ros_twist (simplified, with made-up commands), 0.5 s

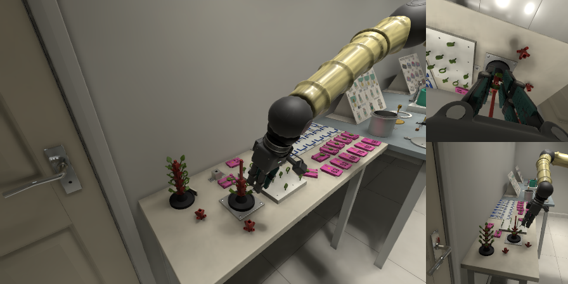R 701 107 132, 34 -2 -94, 5 100 -1, 19. Camera 400 473 506, 72 -52 -46, -61 -79 -7

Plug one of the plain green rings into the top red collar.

twist: {linear: {x: 0.000, y: 0.004, z: -0.002}, angular: {x: 0.00, y: 0.00, z: 0.00}}
gripper: {position: 0.000}
